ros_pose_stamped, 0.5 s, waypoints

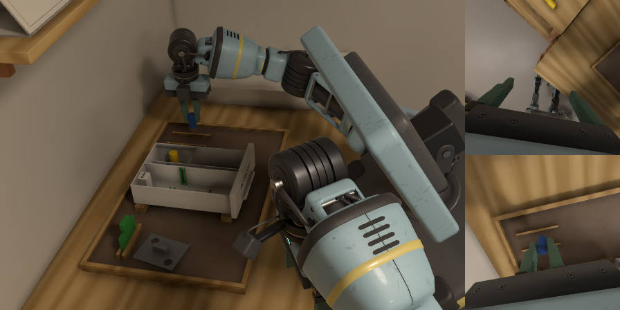R 452 -666 85, 0 0 -100, -89 45 0, 20. L 412 131 282, 0 0 -100, 0 -100 0, 110. Base. Camera 586 615 903, -15 -79 -60, -97 23 -7
right_pose: {position: {x: 0.4519, y: -0.6663, z: 0.0845}, orientation: {x: -0.525, y: 0.851, z: 0.001, w: 0.001}}
right_gripper: {position: 0.0199}
left_pose: {position: {x: 0.4118, y: 0.1313, z: 0.2820}, orientation: {x: 1.000, y: 0.001, z: 0.000, w: 0.000}}
left_gripper: {position: 0.1100}
base: {forward: 0.0000, left: 0.0000, turn_left: 0.000}

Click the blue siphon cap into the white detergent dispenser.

right_pose: {position: {x: 0.5348, y: -0.5134, z: 0.1392}, orientation: {x: -0.521, y: 0.854, z: 0.002, w: -0.004}}
right_gripper: {position: 0.0000}
left_pose: {position: {x: 0.4120, y: 0.1314, z: 0.2818}, orientation: {x: 1.000, y: 0.001, z: 0.000, w: 0.000}}
